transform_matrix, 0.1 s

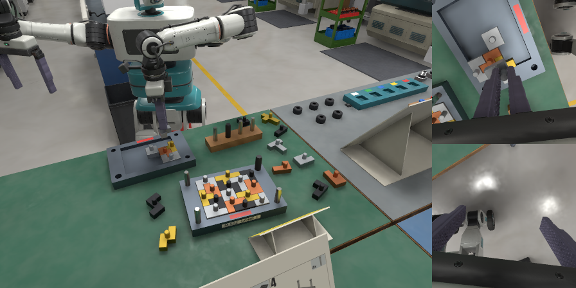R 360 -370 219, 0 -1 -100, -26 -97 1, 128. L 472 69 131, -1 1 -100, -100 -8 1, 13. Base. Camera 1211 238 638, -78 0 -63, 2 100 -2
right matrix: 0.967 -0.257 -0.004 0.360 -0.257 -0.967 -0.006 -0.370 -0.002 0.007 -1.000 0.219; gripper: 0.128
left matrix: 0.078 -0.997 -0.006 0.472 -0.997 -0.078 0.005 0.069 -0.006 0.006 -1.000 0.131; gripper: 0.013
base: 0.000 0.000 0.000

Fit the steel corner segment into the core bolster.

right matrix: 0.967 -0.257 -0.004 0.360 -0.257 -0.967 -0.004 -0.371 -0.003 0.005 -1.000 0.218
left matrix: 0.060 -0.998 0.002 0.473 -0.998 -0.060 0.005 0.008 -0.005 -0.003 -1.000 0.124; gripper: 0.000
